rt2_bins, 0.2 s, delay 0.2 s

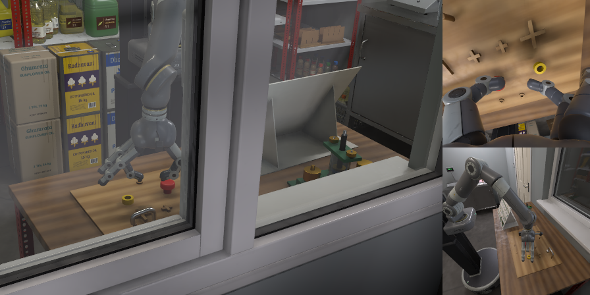R 563 -320 889, -1 -3 -100, -37 -93 3, 41, tips 0 -33 158, 30 124 157, 0 31 160, -30 125 157. Base. Camera 1800 -945 1641, -75 51 -43, 54 84 6

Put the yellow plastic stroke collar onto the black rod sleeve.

0 124 111 122 127 129 128 187 128 128 128 128 128 128 128 128 128 128 128 128 128 128 128
